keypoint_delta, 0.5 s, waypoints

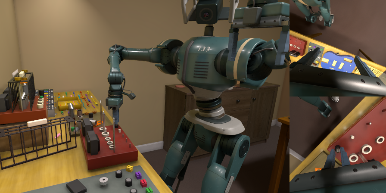R -130 365 931, 0 100 0, -11 0 -99, 18. L 273 28 519, 0 100 0, 56 0 -83, 110. Base. Camera 437, 1 25 97, 100 -2 0

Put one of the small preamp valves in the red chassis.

R483457526505500510495499488 B500500500
